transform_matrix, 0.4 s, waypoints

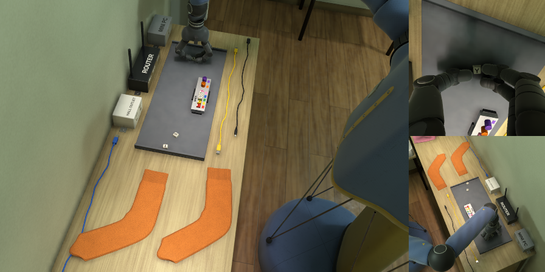R 836 -226 16, 0 -1 -100, -87 -49 0, 15, tips 0 -20 159, 15 19 161, -15 17 159. Camera 315 925 1098, 22 -58 -79, -89 -44 8
matrix: 0.494 -0.870 0.002 0.836 -0.870 -0.494 -0.006 -0.226 0.006 0.001 -1.000 0.016; gripper: 0.015; thumb: 0.000 -0.020 0.159; index: 0.015 0.019 0.161; middle: -0.015 0.017 0.159

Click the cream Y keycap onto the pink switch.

matrix: 0.463 -0.886 0.001 0.837 -0.886 -0.463 -0.005 -0.227 0.004 0.002 -1.000 0.021; gripper: 0.018; thumb: 0.000 -0.021 0.159; index: 0.015 0.020 0.161; middle: -0.015 0.020 0.161
